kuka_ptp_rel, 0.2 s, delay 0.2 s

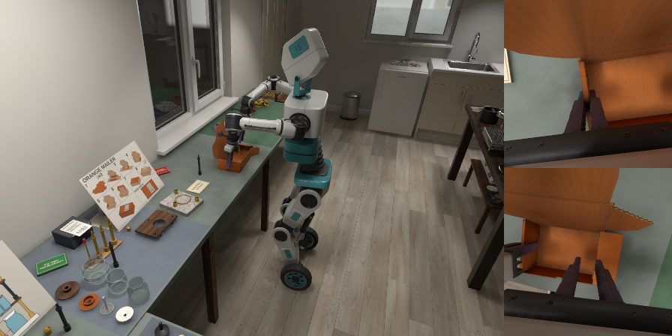R joints 97 35 -101 110 -94 74 -102, 449 -97 132, 15 9 -99, -4 -99 -10, 31. L joints 99 21 -122 100 -95 58 -102, 466 89 35, 15 -1 -99, -4 -100 0, 9. Torso joints 357. Base. Camera -145 1741 1064, 23 -83 -51, -96 -27 1

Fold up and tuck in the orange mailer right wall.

R: PTP_REL {A1 -1.27, A2 -0.84, A3 -1.90, A4 -0.51, A5 -1.88, A6 -2.14, A7 0.78}
R: GRIP(0.0)
L: PTP_REL {A1 0.06, A2 -0.02, A3 0.04, A4 0.03, A5 0.06, A6 0.07, A7 0.01}
L: GRIP(4.0)
